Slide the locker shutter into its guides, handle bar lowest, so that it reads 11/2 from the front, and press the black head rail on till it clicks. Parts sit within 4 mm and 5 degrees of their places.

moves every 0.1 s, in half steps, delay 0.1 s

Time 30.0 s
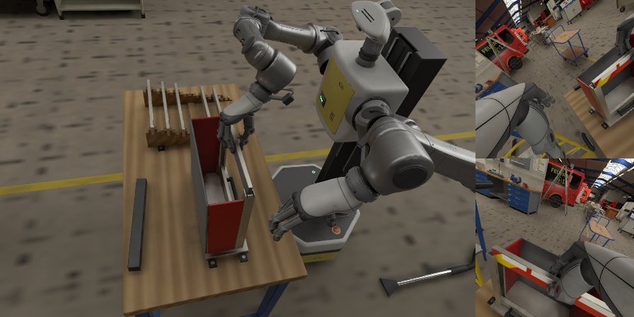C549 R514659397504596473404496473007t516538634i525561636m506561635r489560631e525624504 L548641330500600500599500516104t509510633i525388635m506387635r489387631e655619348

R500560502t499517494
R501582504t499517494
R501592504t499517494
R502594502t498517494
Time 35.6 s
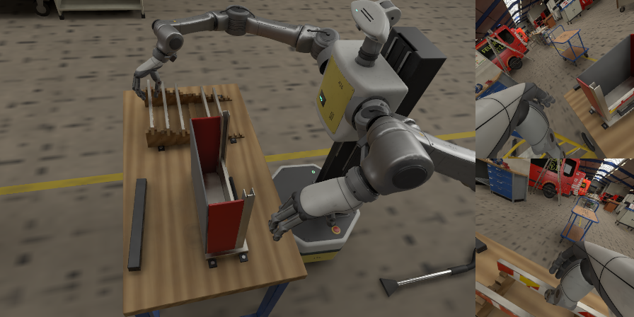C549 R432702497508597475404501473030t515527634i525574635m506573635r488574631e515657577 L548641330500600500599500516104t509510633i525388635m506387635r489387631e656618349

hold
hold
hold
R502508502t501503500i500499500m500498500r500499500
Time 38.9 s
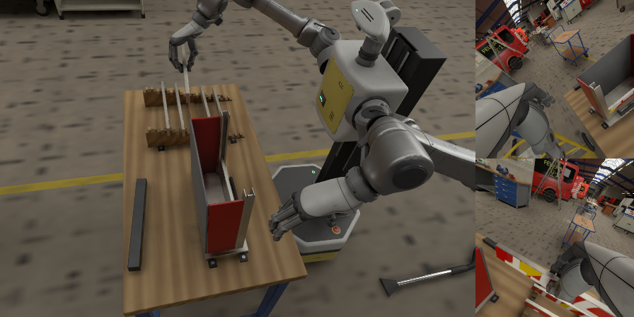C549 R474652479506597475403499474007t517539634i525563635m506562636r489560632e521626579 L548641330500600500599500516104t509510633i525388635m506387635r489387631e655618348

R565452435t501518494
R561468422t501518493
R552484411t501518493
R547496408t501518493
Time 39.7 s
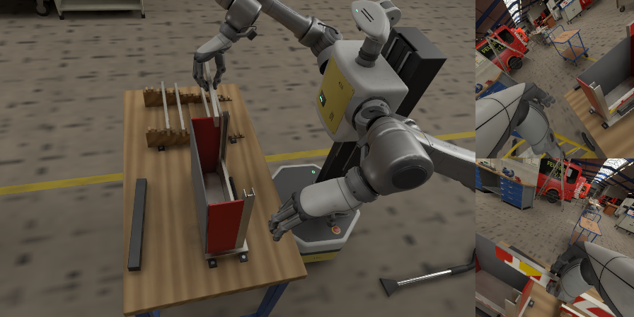C549 R495646443507597476404500474007t517539634i525563635m506562636r489560632e519614551 L548641330500600500599500516104t509510633i525388635m506387635r489387631e655618348

R543504406t500518494
R543504406t500518494
R543504408t500518494
R543504408t500518494
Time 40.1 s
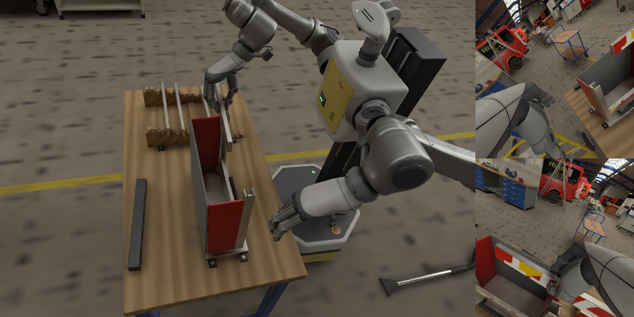C549 R504647422507597476404500474007t517539634i525563635m506562636r489560632e521612530 L548641330500600500599500516104t509510633i525388635m506387635r489387631e655618348

R543502408t500518494
R542502411t500518494
R533502430t500518494
R523500455t500518494
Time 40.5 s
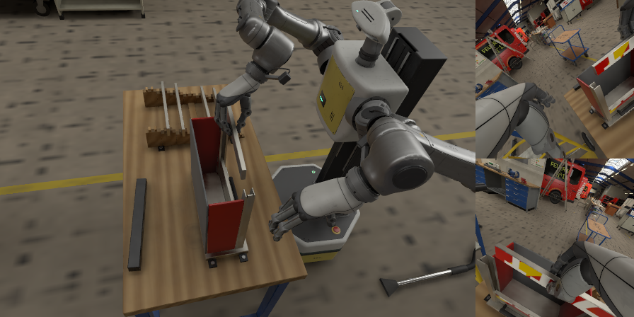C549 R513649401507597476404500474007t517539634i525563635m506562636r489560632e528611510 L548641330500600500599500516104t509510633i525388635m506387635r489387631e655618348

R511498481t500518493
Rt500518493
Rt500518493
Rt500517494
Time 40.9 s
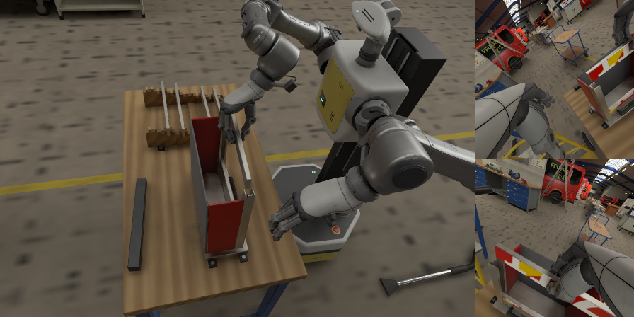C549 R515649397507597475403500474007t517539634i525563635m506562636r489560632e531611503 L548641330500600500599500516104t509510633i525388635m506387635r489387631e655618348

R502498502498498502500t500517494
R502502502497494506500t500517494
R501508504494490509500t500517494
R503512507t500517494
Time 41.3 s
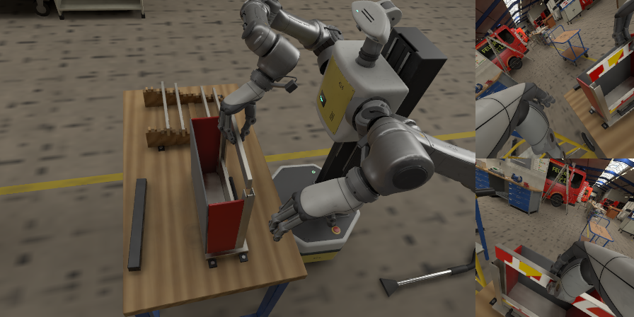C549 R515650397505596474404497471007t517539634i525563635m506562636r489560632e530612504 L548641330500600500599500516104t509510633i525388635m506387635r489387631e655618348

R503514507t500517494
R502516502t500517494
R502520500t500517494
R504528503t500517494
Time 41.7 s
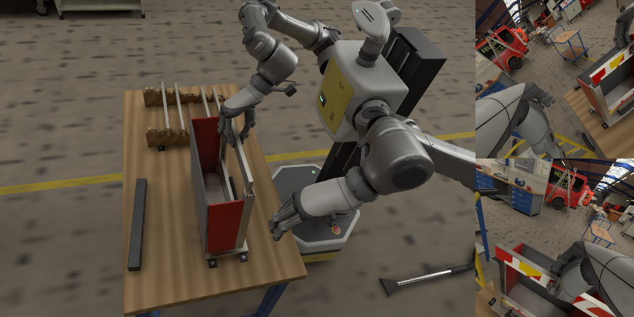C549 R514654397504596473405495469007t517539634i525563635m506562636r489560632e528614506 L548641330500600500599500516104t509510633i525388635m506387635r489387631e655618348

R503530505t500517494
R501516504t500517494
Rt500517494
R502498502t500517494r499496498
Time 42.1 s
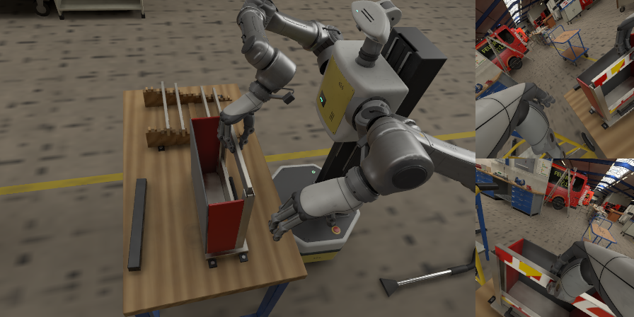C549 R514659397504596473405495469007t517539634i525563635m506562636r489560632e527615506 L548641330500600500599500516104t509510633i525388635m506387635r489387631e655618348

Rt500517494
R502500502t500517494
R504514503502500502500t500517494r500497499
R503534505t500517494
R501562504t500517494
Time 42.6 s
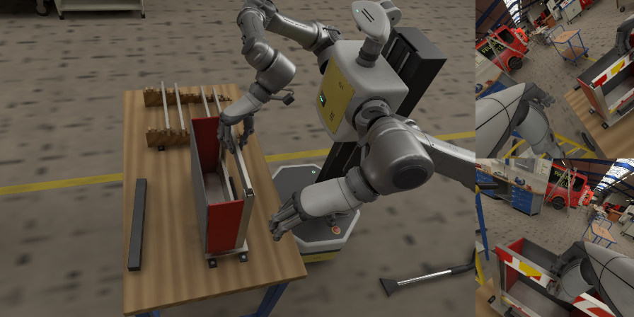C549 R515660397503596473405495469007t517539634i525563635m506562636r488560631e527616506 L548641330500600500599500516104t509510633i525388635m506387635r489387631e655618348

R502584502t499517494
R502594502t499517494
R502594502t499517494
R504596503t499517494
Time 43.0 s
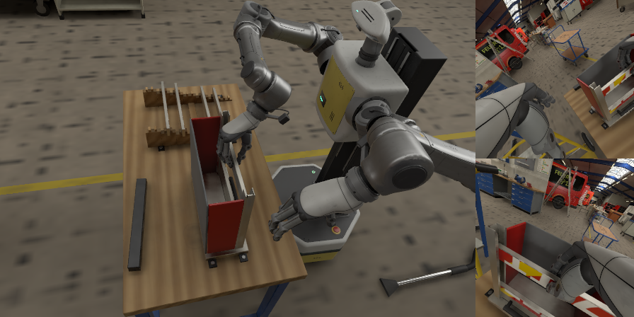C549 R515678397503596474405494469007t517539634i525563635m506562636r488560632e524623505 L548641330500600500599500516104t509510633i525388635m506387635r489387631e655618348

R502596502t499517494
R501586504t499517494
R504574503t499517494
R502552502t499517494
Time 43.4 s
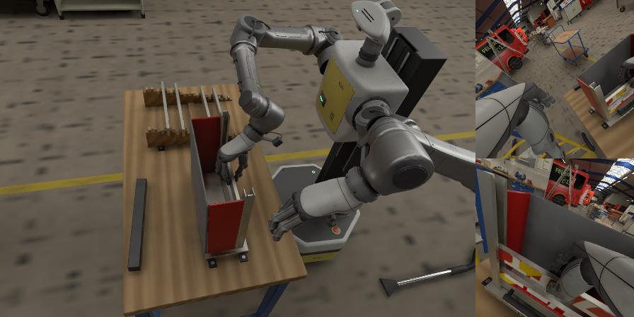C549 R515699397503596473405495469007t517539634i525563635m506562636r488560632e522633503 L548641330500600500599500516104t509510633i525388635m506387635r489387631e655618348

R502528502t499517494
R503512505t499517494
Rt499517494
Rt499517494
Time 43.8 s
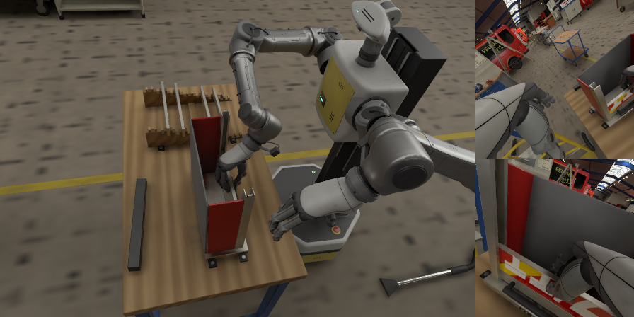C549 R515707397503596473405494469007t517539634i525563635m506562636r488560632e521638502 L548641330500600500599500516104t509510633i525388635m506387635r489387631e655618348

Rt499517494
Rt499513496i499494498m500496498
Rt499504498i500498499m500499499r500499500
R502498500t500499500i500501500m500501500r500501500
R502496500
R502492502i500501500m500501500r500501500
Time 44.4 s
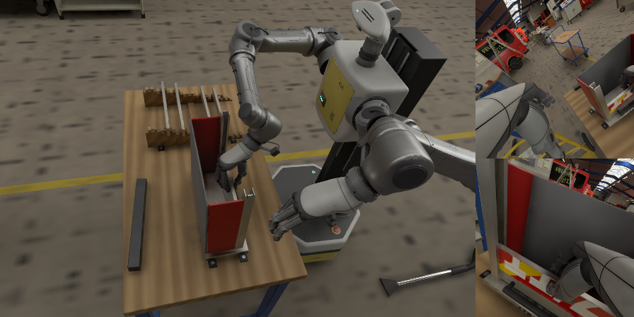C549 R515707397503596474405494469009t516538634i525564635m507562636r488561632e521638502 L548641330500600500599500516104t509510633i525388635m506387635r489387631e655618348

R502476502t500499500i500501500m500501500r500502500
R505456505t500498500i500503500m500503500r500503500
R519444519500500498500t499493500i500506500m500507500r500508500
R534444540502502498500t499491500i500509500m500510500r500510500
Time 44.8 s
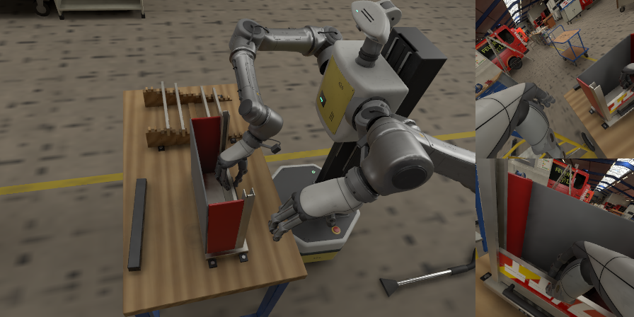C549 R515703397503596473405494469012t516536634i525566635m507564636r488563632e522635503 L548641330500600500599500516104t509510633i525388635m506387635r489387631e655618348

R551460561503504496500m500508499r501510500e492472535
R563478579503504494500i500503500r501506500e489478545
R559488590503504494500m500501500
R548490597503504494500
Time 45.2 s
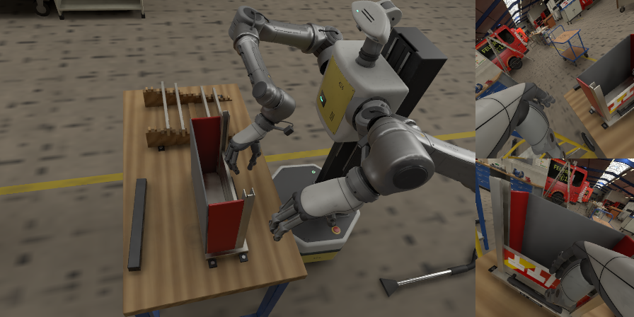C549 R527694412505597474404497471030t515528634i525574635m507574635r489574632e520626514 L548641330500600500599500516104t509510633i525388635m506387635r489387631e655619348

R524492603
R499496607503502496500
R483500609
R477502610
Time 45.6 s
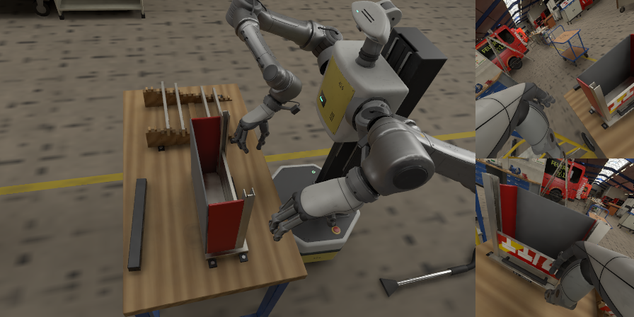C549 R531692431506597475404499473030t515528634i525574635m507574636r489575632e517623528 L548641330500600500599500516104t509510633i525388635m506387635r489387631e655619348

R475504607
R473508607
R469516605
R465520604
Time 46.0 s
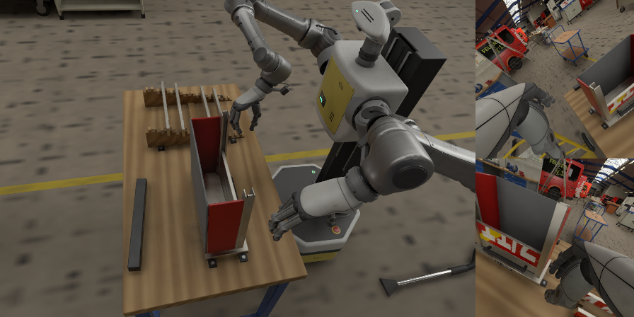C549 R525694454507597475404500473030t515528634i525574635m507574636r489575632e516624553 L548641330500600500599500516104t509510633i525388635m506387635r489387631e655619348

R464524602e521518613
R464528600e529518610
R464530598e536522607
R462528597e544520604
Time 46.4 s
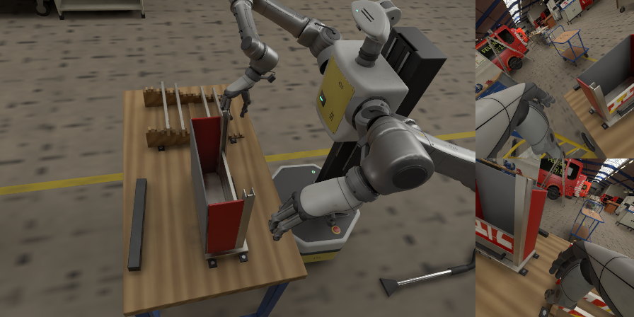C549 R517699476507597475404500473030t515528634i525574635m507574636r489575632e520628578 L548641330500600500599500516104t509510633i525388635m506387635r489387631e655619348

R462528597
R463528595
R465534592
R471538582
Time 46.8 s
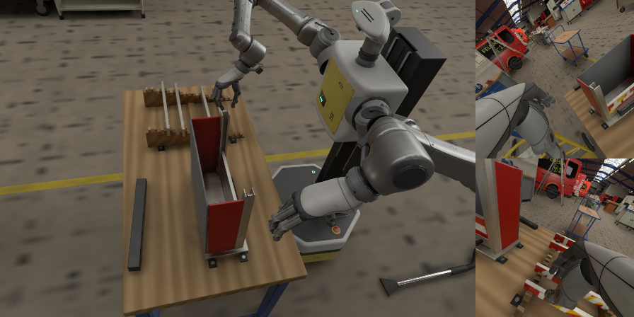C549 R508706497507597475404501473030t515528634i525574635m507574636r489575632e531633601 L548641330500600500599500516104t509510633i525388635m506387635r489387631e655619348

R480544566
R486546548
R491544533
R496536524e505512509
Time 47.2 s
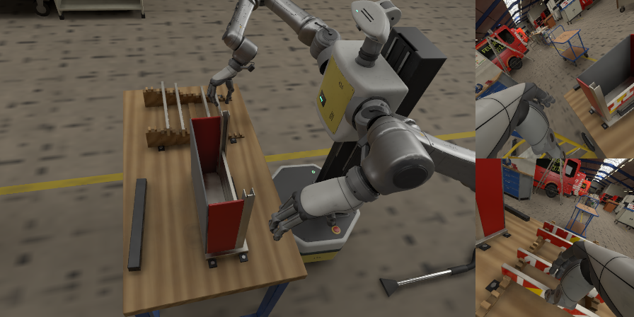C549 R503715512507597475404501473030t515528634i525574635m507574636r489575632e540638612 L548641330500600500599500516104t509510633i525388635m506387635r489387631e655619348

R500520512
hold
hold
hold
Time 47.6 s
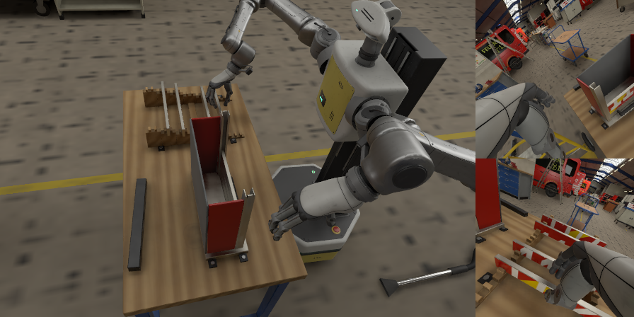C549 R502721515507597475404501473030t515528634i525574635m507574636r489575632e540639613 L548641330500600500599500516104t509510633i525388635m506387635r489387631e655619348

R502498502
R502500502t500502500i500499500m500497500r500497500
R502508502t501506500i500495500m500494500r500494500
R500518500
R500528500500500502500t501505500i500495500m500494499r500494500
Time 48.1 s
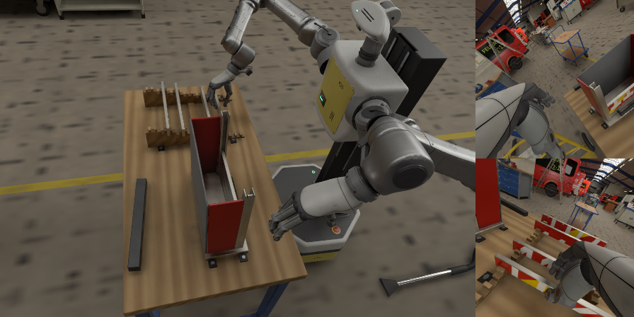C549 R502722515507597476404501473023t515531634i525571635m507570636r489571632e540640613 L548641330500600500599500516104t509510633i525388635m506387635r489387631e655619348

R502532502t501504500i500495500m500494499r500494500
R502530502t501504500i500495500m500494500r500494500
R502522502t501504500i500495500m500495500r500494500
R502512502t501504500i500495500m500495500r500494500
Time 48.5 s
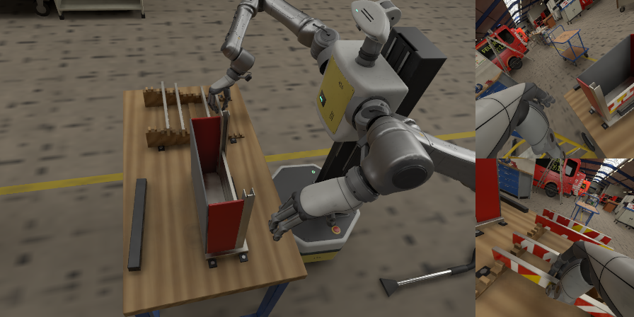C549 R502729515507597475404500473012t516536634i525565635m507563635r489564632e538644613 L548641330500600500599500516104t509510633i525388635m506387635r489387631e655619348

R502502500t501504500i500495500m500500499r500494499
Rt500504499i499498499m500498499r500498499
R504500501498500500500t501511496i499495498m500497498r500496499
Rt502518493i498492496m499494498r500496498
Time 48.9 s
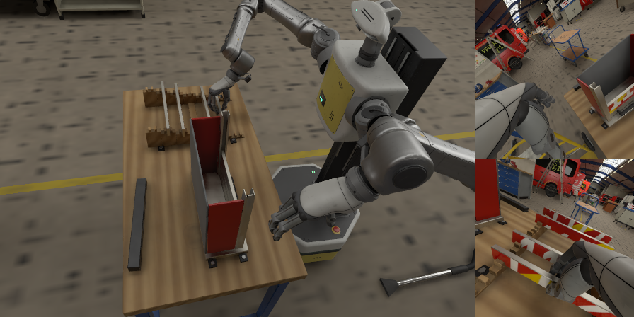C549 R502729515507597475404500473009t516537635i525563636m507563635r489561632e538645612 L548641330500600500599500516104t509510633i525388635m506387635r489387631e655619348

Rt502518493i498491496
Rt502518494i498490497m499493498r500495498
R502496502t501517494i499490497r500496498
R502478502t501517494
R502456500t501518494m500494497
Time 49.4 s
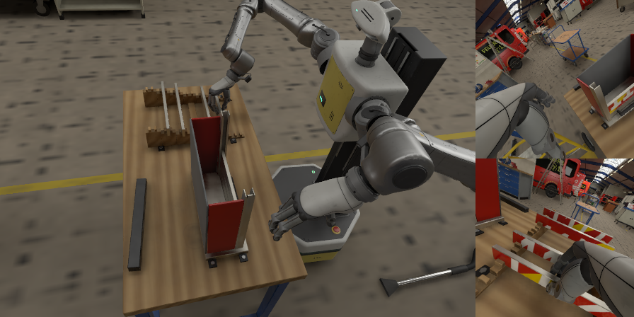C549 R502729515507597475404500473007t517539634i524562635m506562636r489561632e538645613 L548641330500600500599500516104t509510633i525388635m506387635r489387631e655619348

R501426494t501518494
R498404486t501518493r500497499e509446493
R494398473t501518493m500495498r500498499
R492400462t501518493
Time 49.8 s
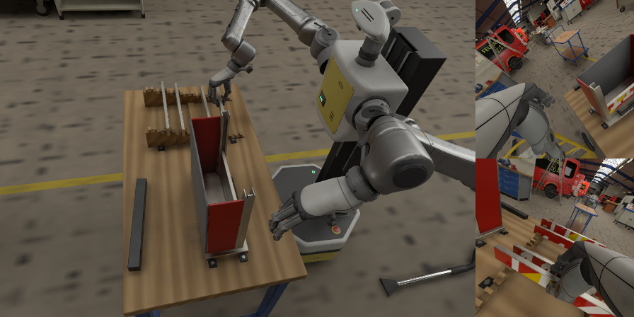C549 R502715513506597475404499473007t517539634i525562635m506561635r489560631e541637613 L548641330500600500599500516104t509510633i525388635m506387635r489387631e655618348

R493402456t501518494
R493402456t501518494
R493402456t501518494
R493402456t501518494e488456462
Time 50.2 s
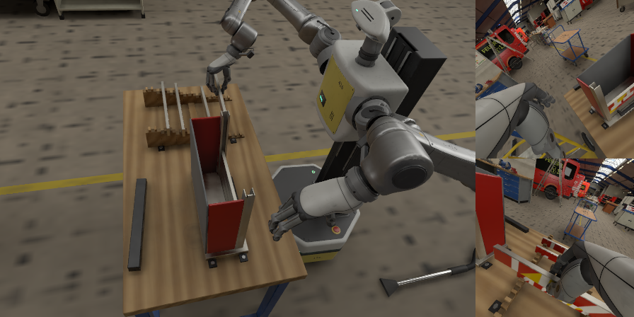C549 R500693504507597475404500474007t517539634i525562635m506561635r489561631e539628607 L548641330500600500599500516104t509510633i525388635m506387635r489387631e655618348

R493402456t501518494
R491402456t501518494i498490496
R490402458t500518494
R493404456t500518493
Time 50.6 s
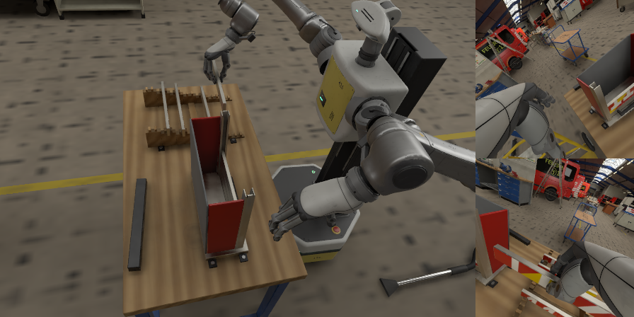C549 R497672494507597475404500473007t517539634i525562635m506561635r489561631e536619599 L548641330500600500599500516104t509510633i525388635m506387635r489387631e655619348

R496408451t500518493
R499414441t500518493e486458437
R506430424t500518494e482456422
R512450411t500518494e477464411
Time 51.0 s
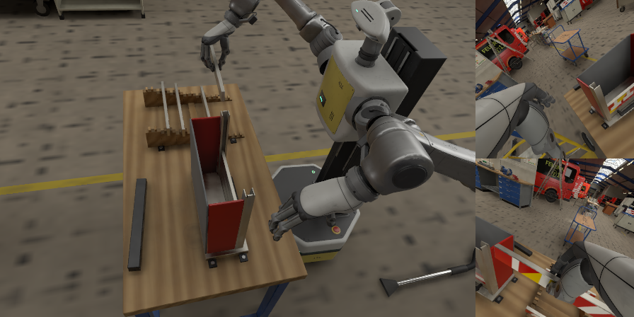C549 R496652482507597475404500473007t517539634i524562635m506561635r489560631e533610588 L548641330500600500599500516104t509510633i525388635m506387635r489387631e655619348

R517474403t500517494e476474407
R522492400t500518493e479480404
R526500401t500518493e483482402
R528502401t500518493r500498500e488486399
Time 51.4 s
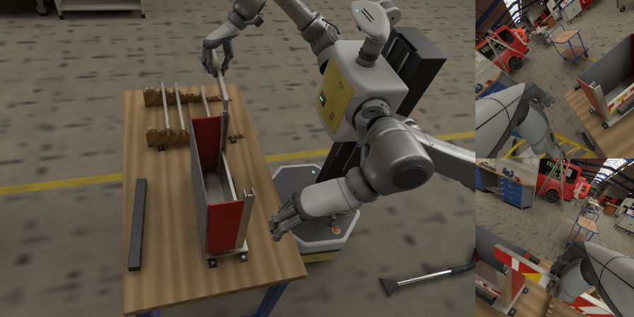C549 R499646461507597475404500473007t517539634i524562635m506561635r489560631e529603567 L548641330500600500599500516104t509510633i525388635m506387635r489387631e655619348

R528504401t500517494e492490397
R526506401t499517494e498494396
R526504399t499517494r500497499
R526504401t499517494
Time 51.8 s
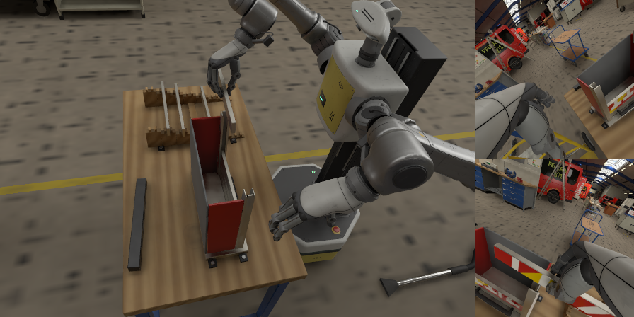C549 R505647438507597475404500473007t517539634i524562635m506561635r488561632e527600545 L548641330500600500599500516104t509510633i525388635m506387635r489387631e655619348

R526504401t499517494
R526504401t499518494
R526504401t499518494
R523502404t499518494
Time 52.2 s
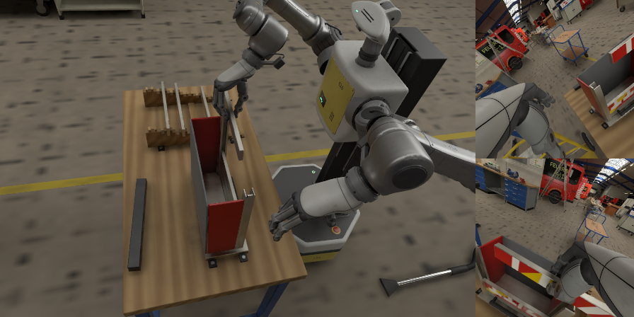C549 R510648415507597476404500473007t517539634i524562635m506561635r488560632e530601522 L548641330500600500599500516104t509510633i525388635m506387635r489387631e655619348

R518502426t499518493
R514500452t499518493
R507498479t499518493
Rt498517494
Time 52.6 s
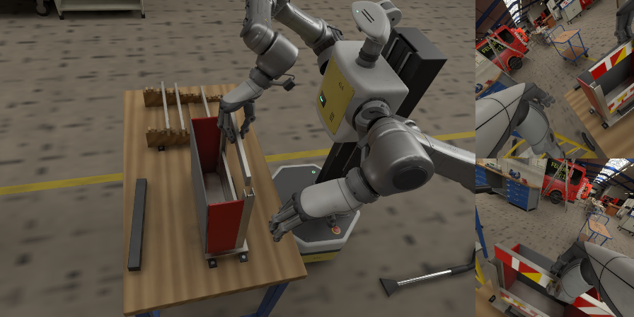C549 R514649397507597476404500474007t517539634i524562635m506561635r488560632e535604505 L548641330500600500599500516104t509510633i525388635m506387635r489387631e655619348

Rt498517494
Rt498517494
Rt498517494
R501502504499496504500t498517494
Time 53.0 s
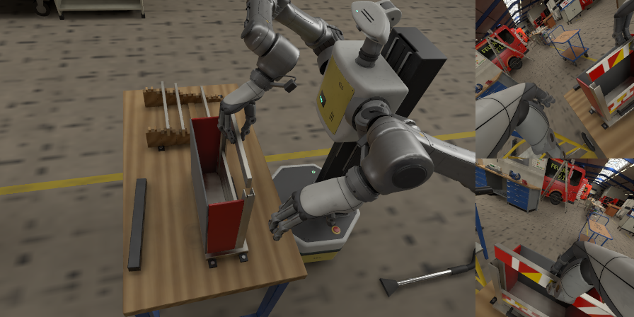C549 R514649397507597475404500473007t517539634i524562635m506561635r488560632e535604505 L548641330500600500599500516104t509510633i525388635m506387635r489387631e655619348

R503506507499492508500t498517494
R503510507499494506500t498517494
R501512504t498517494
R502518502t498517494
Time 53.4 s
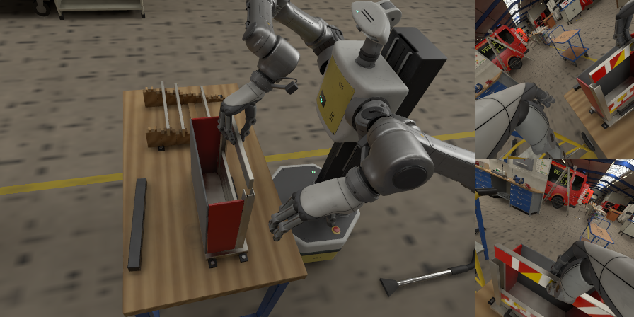C549 R514651397504597475405496470007t517539634i524562635m506561635r488560632e535604506 L548641330500600500599500516104t509510633i525388635m506387635r489387631e655619348

R502522502t498517494
R502526502t498517494
R504528503t497517494
R504518503t497517494
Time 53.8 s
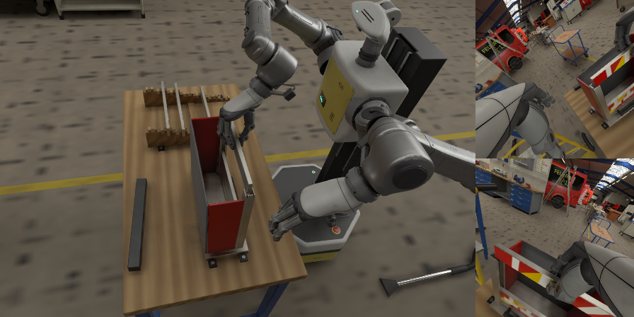C549 R514656397504597475405496470007t517539634i524562635m506561635r488560632e533606506 L548641330500600500599500516104t509510633i525388635m506387635r489387631e655619348

Rt497517494
Rt497517494
Rt497517494
R501500504t497517494
R501514504500500502500t497517494r500497499
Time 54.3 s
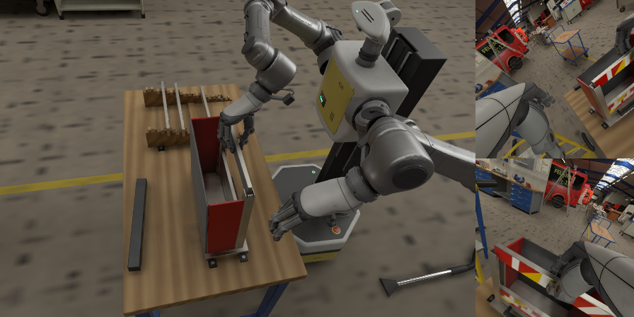C549 R515659397504597475405496470007t517539634i524562635m506561635r488560632e533606506 L548641330500600500599500516104t509510633i525388635m506387635r489387631e655619348

R501534504t497517494
R502562502t497517494
R502586502t497517494
R502598502t496517494
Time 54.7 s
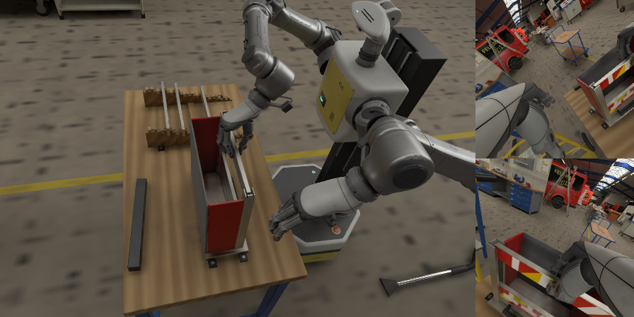C549 R514667397503597475405495470007t517539634i524562635m506561635r488560632e532609505 L548641330500600500599500516104t509510633i525388635m506387635r489387631e655619348

R502596502t496517494
R501588504t496517494e491536480
R504578503t496518494
R504554503t496517494
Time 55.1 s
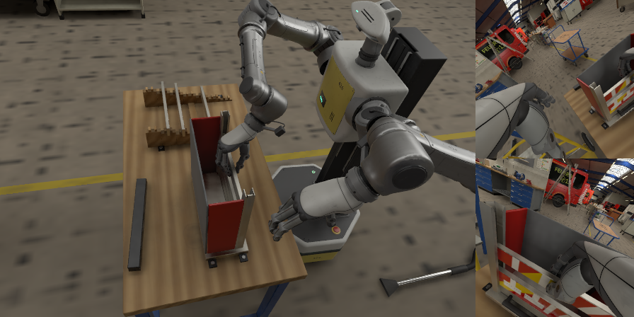C549 R514691397503597475405495470007t517538634i524562635m506561635r488560632e528619501 L548641330500600500599500516104t509510633i525388635m506387635r489387631e655618348

R502532502t496518494
R502512502t496518494
Rt496518494
Rt496518493
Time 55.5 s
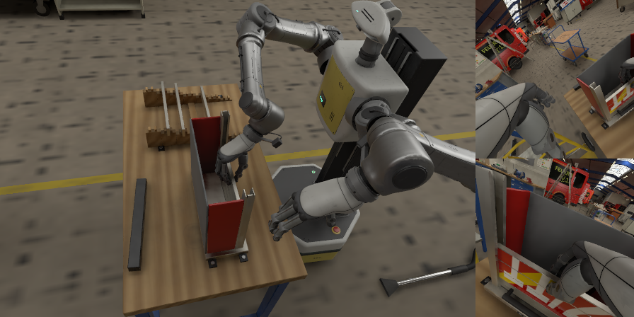C549 R514697397503597475405495470007t517538634i524562635m506561635r488560632e528621500 L548641330500600500599500516104t509510633i525388635m506387635r489387631e655618348

Rt496518493
Rt496513495i499493497m500496498
Rt499504499i500498499m500499499r500499500
R502496502t500499500i500501500m500501500r500501500
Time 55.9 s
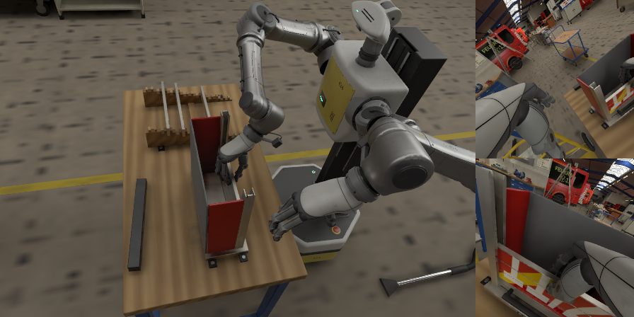C549 R514697397503597475405495470007t517538634i524562635m506561635r488560632e528621500 L548641330500600500599500516104t509510633i525388635m506387635r489387631e655618348

R502494502
R502490502i500501500m500501500r500501500
R504474503t500499500i500501500m500501500r500502500
R507458505t500498500i500503500m500503500r500503500
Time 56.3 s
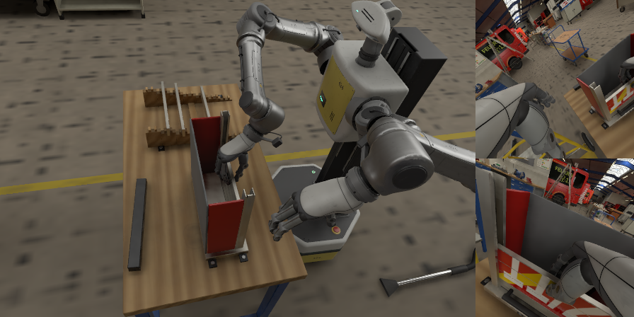C549 R514697397503597475405495470011t516536634i525564635m506563635r488561632e528621500 L548641330500600500599500516104t509510633i525388635m506387635r489387631e655618348

R521446522t499494500i500506500m500507500r500508500
R538446542500502498500t499492500i500509500m500510500r500510499
R555460563501504496500i500507500r500510500
R564478581501504494500
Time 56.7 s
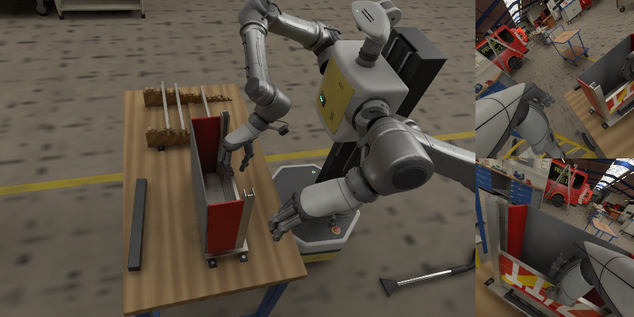C549 R519686401503597474405496470022t515531634i525570635m506569635r488568632e529613505 L548641330500600500599500516104t509510633i525388635m506387635r489387631e655618348

R561486590501504494500
R545490598
R520494604503502496500
R497496611e488484591
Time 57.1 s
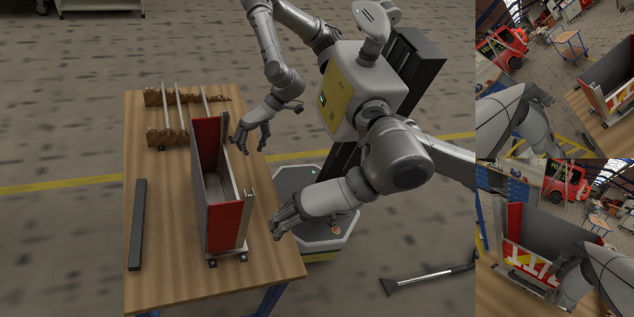C549 R531683420505596474404498473030t515528634i525574635m506574635r488574632e529605519 L548641330500600500599500516104t509510633i525388635m506387635r489387631e655618348

R482500613e490490602
R475500609e491498606
R462502603
R448506597
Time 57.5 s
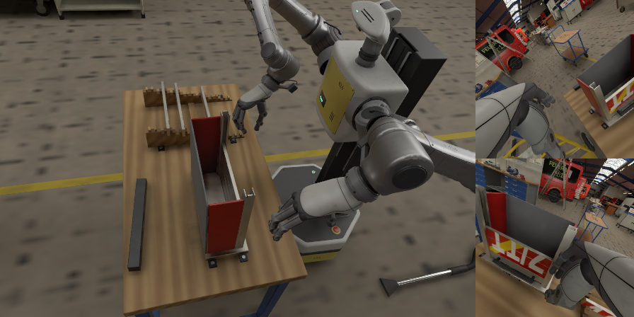C549 R528682444506596474404499474030t515528634i525574635m506574635r488574632e526602541 L548641330500600500599500516104t509510633i525388635m506387635r489387631e655619348

R432512584
R418514570
R410514559e497532570
R406514554e499532559
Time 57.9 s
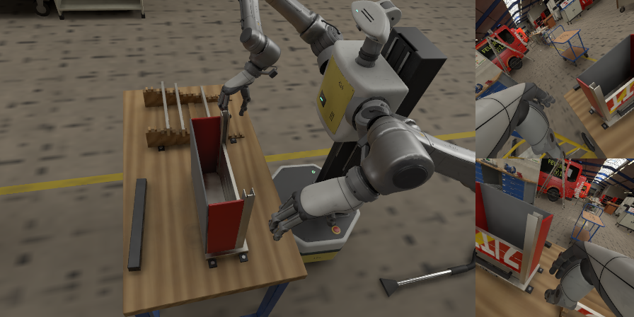C549 R513685462507596475404500473030t515528634i525574635m506574635r488574632e525608563 L548641330500600500599500516104t509510633i525388635m506387635r489387631e655619348

R407514552e498534552
R407516552e497536546
R405516552
R405516552
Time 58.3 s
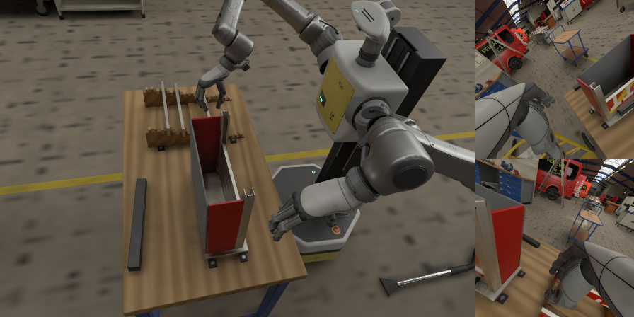C549 R492688473507597475404500473030t515528634i525574635m506574635r488574632e525615576 L548641330500600500599500516104t509510633i525388635m506387635r489387631e655619348

R405514552
R407514552
R407514552
R407516550
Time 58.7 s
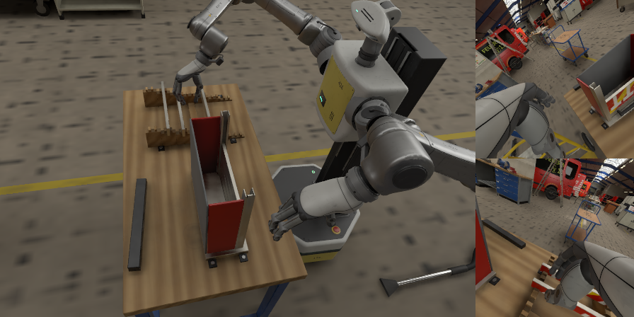C549 R470692484507597475404501473030t515528634i525574635m506574635r488574632e524624582 L548641330500600500599500516104t509510633i525388635m506387635r489387631e655619348

R413522551
R423528551e488538500
R445536544e491536503
R470542538
